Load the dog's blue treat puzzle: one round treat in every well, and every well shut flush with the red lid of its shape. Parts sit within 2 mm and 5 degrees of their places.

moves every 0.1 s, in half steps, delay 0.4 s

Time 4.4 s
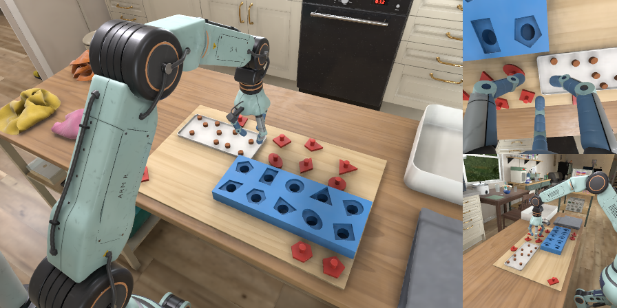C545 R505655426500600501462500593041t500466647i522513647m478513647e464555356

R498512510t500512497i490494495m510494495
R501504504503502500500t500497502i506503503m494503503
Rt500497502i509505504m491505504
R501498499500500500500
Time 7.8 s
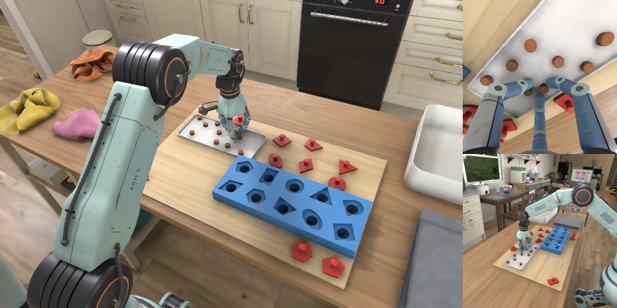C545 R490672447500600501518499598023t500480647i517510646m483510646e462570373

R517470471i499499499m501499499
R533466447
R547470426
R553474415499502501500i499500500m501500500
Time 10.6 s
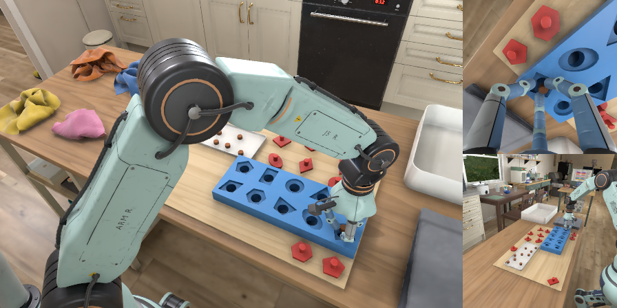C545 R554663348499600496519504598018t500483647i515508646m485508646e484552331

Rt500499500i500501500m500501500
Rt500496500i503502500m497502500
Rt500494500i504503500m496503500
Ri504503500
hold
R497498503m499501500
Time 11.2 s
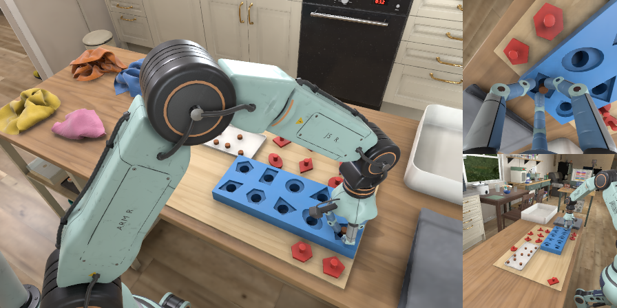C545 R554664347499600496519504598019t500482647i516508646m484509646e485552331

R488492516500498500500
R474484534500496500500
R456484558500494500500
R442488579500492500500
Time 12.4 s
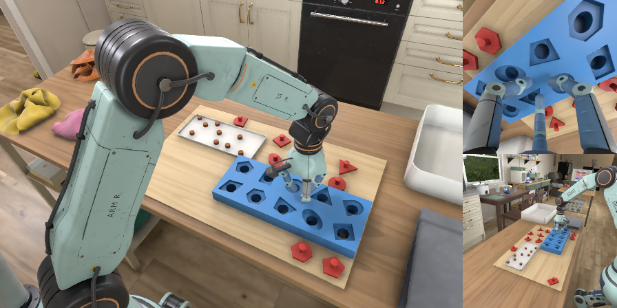C545 R532659377500600496507504600030t500477647i520512646m481511646e472548338

R434504588503490500500
R434504588503488500500
R435504587503488500500
R434504588503488503500
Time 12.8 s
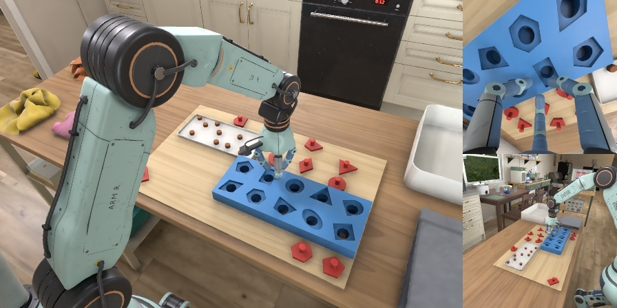C545 R517659396500600497498503600030t500477647i520512646m481511646e467548344

R434504588503488503500
R434508588503488500500
R433510587503490500500
R437508583503490500500
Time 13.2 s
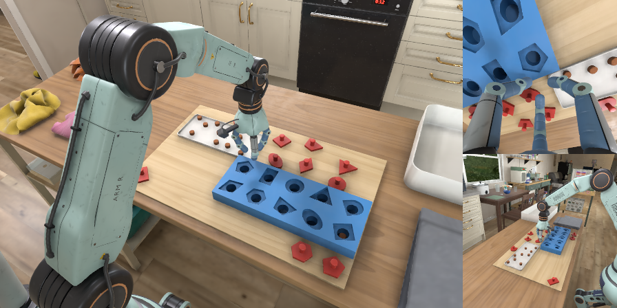C545 R502660415501600499489501599030t500477647i520512646m481511646e463551352

R445508573503492500500
R455510561503492500500
R468512545
R478514530501496501500
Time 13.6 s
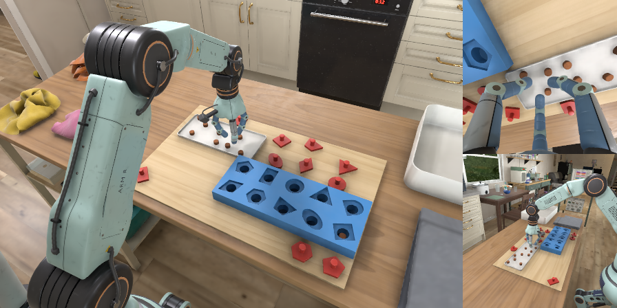C545 R488662434500600499481501598030t500477647i520512646m481511646e460557362

R489508515
hold
hold
hold
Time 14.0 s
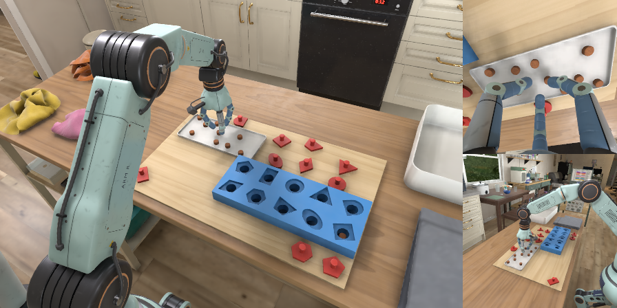C545 R479664446500600500476500597030t500477647i520512646m481511646e456564370

R500500500
hold
R500510500
R500526500
R500532500
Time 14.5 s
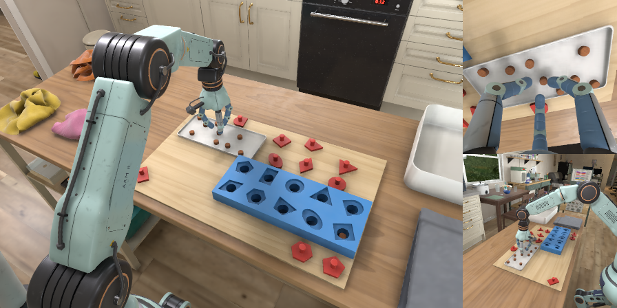C545 R478665448500600501475499597030t500477647i520512646m481511646e456565371

R500528500
R500518500
hold
hold
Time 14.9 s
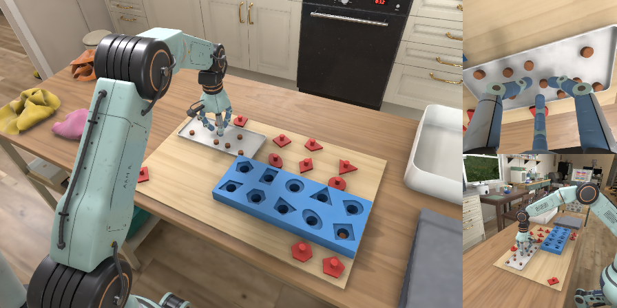C545 R478668448500600501475499597030t500477647i520512646m481511646e456566372

hold
R499502499t500505500i496498500m504498500
hold
Rt500505500i496498500m504497500
Rt500504500i496497500m504498500
Rt500501500i499499500m501499500
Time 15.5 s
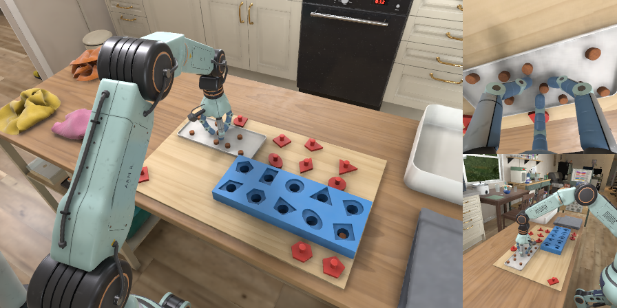C545 R478671448500600501475499597030t500477647i520512646m481511646e457568373

R503498497t500501499i499499499m501499499
R510484491i499500499
R520466480
R542460460
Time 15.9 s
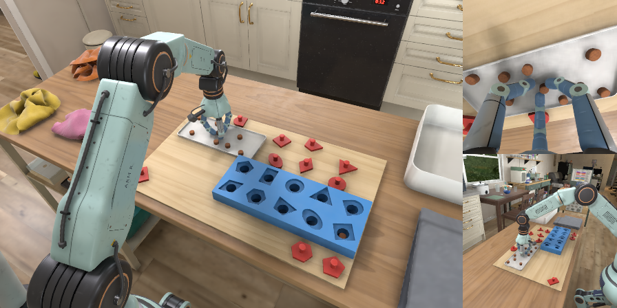C545 R478672447500600501475499597019t500483647i516509647m485509647e457568373

R563464438
R574472429
R575478428499500499500
R578484425
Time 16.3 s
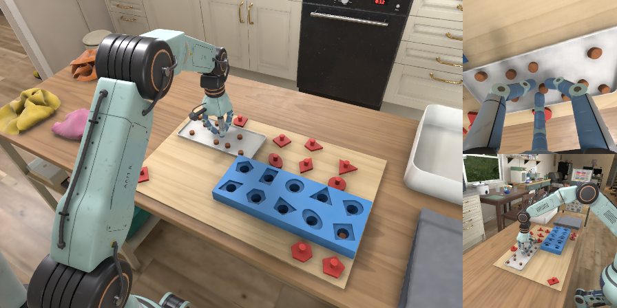C545 R480668445500600501475499597018t500484646i516509646m485508646e457565371

R577488424497500500500
R578490425497500500500
R578494425
R577494427496500498500
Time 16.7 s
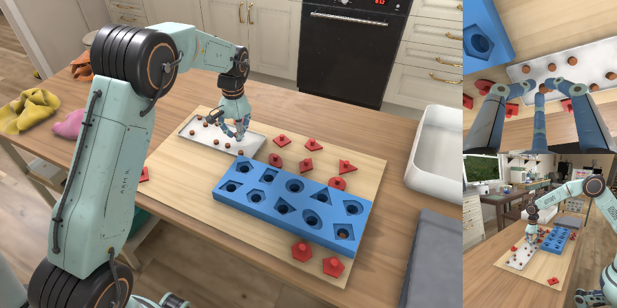C545 R495662431500600501475499597018t500484646i516509646m485508646e462557361

R577496424
R578498425
R578500425
R578502425
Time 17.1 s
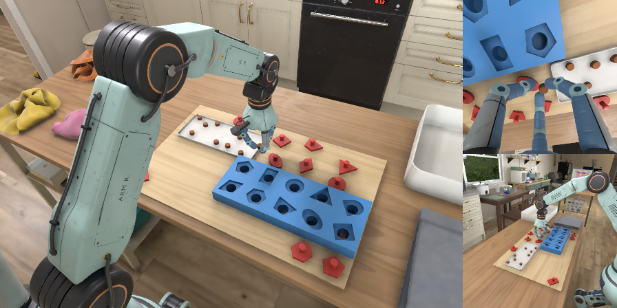C545 R512659414500600500475500597018t500484646i516509646m485508646e467554353

R577502424497500497500
R577504424496500498500
R578504425
R575506428
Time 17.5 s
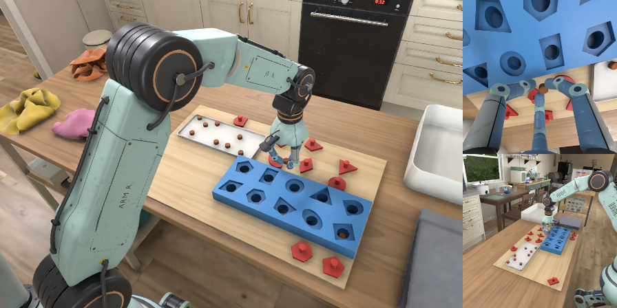C545 R530659398500600499475501597018t500484646i516509646m485508646e473553347

R574510429
R565512437497500497500
R553512448
R538514464
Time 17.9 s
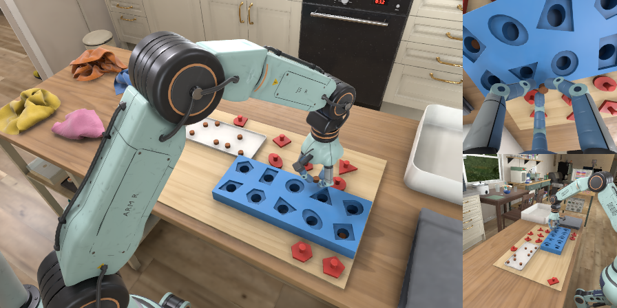C545 R547660381501600498475503597018t500484646i516509646m485508646e481555343

R526514475
R512510487
R503502497
hold
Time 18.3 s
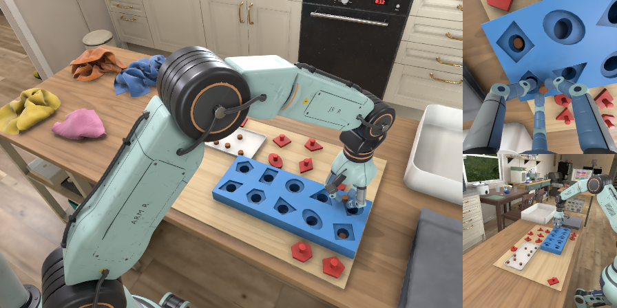C545 R561662367501600497475504597018t500484646i516509646m485508646e489559339

hold
hold
hold
Rt500498501i501501500m499501500
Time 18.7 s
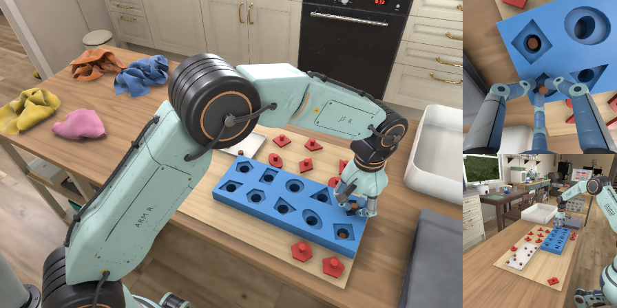C545 R565664364502600496475504597018t500484646i516509646m485508646e491561338

Rt500495501i503502500m497502500
Rt500494501i504503501m496503501
Rt500495500
Ri502501500m497502500
R499498501
R487488512
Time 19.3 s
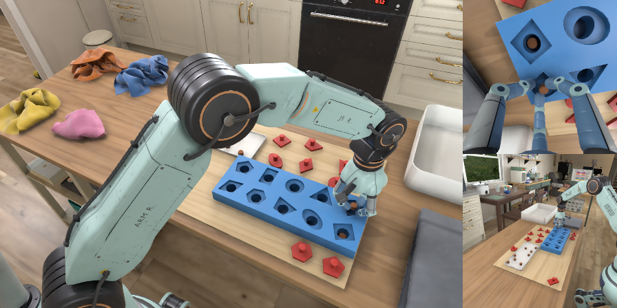C545 R564664364502600496475504597021t500482646i517509646m484509646e491561338

R473478527
R451478547
R432482565
R422490575501500501500
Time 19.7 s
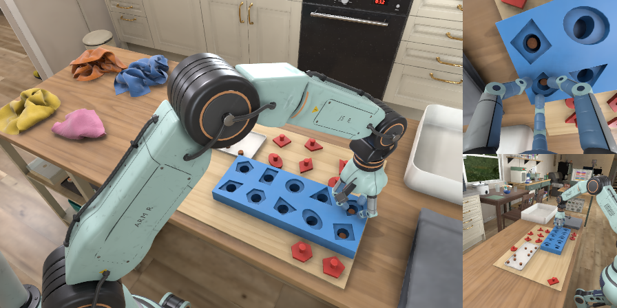C545 R564664364502600496475504597029t500477646i520511647m480511646e491561338

R422494578
R423498576
R421500576501500501500
R422500575
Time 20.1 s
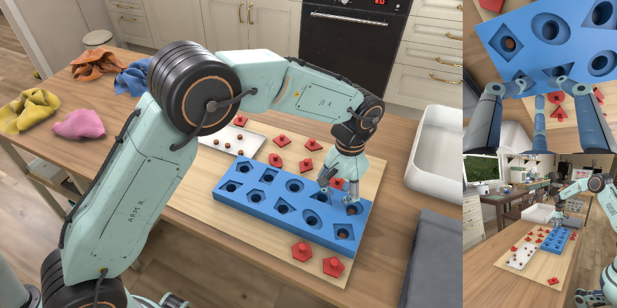C545 R554659374502600496475504597030t500477646i520511646m480512646e484556340

R422502575
R422504578503500503500
R422506578
R422506575503500500500
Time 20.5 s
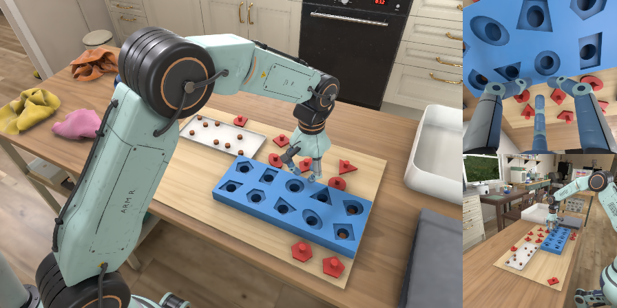C545 R537659391502600497475504597030t500477646i520511646m480512646e476553346

R421506576
R421506576
R423508576503500503500
R425508575
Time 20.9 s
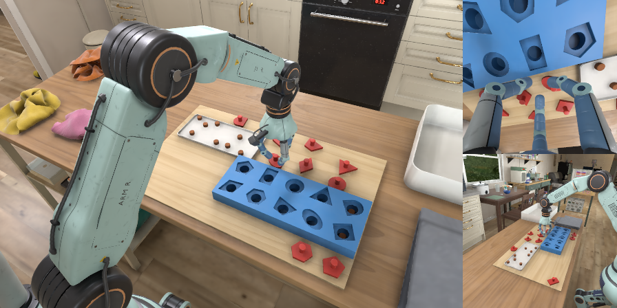C545 R519659408501600498475502597030t500477646i520511646m480512646e469553351

R421508576
R421508576
R421510576503500500500
R422510575
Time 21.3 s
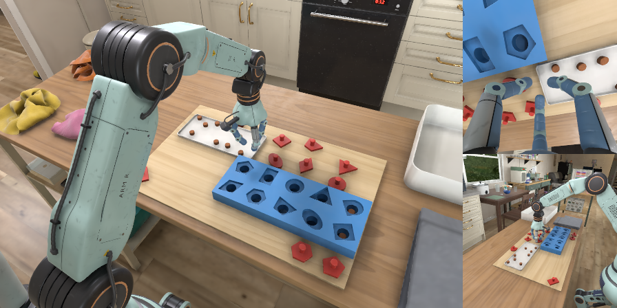C545 R502661424501600499476501597030t500477646i520511646m480512646e464556358

R426508574
R435508563
R446508554
R460504539
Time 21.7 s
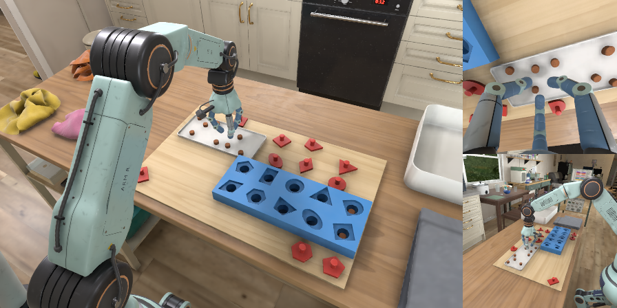C545 R484663441501600499476501597030t500477646i520511646m480512646e458562367

R472504525
R487502512
R497500505503500500500
hold
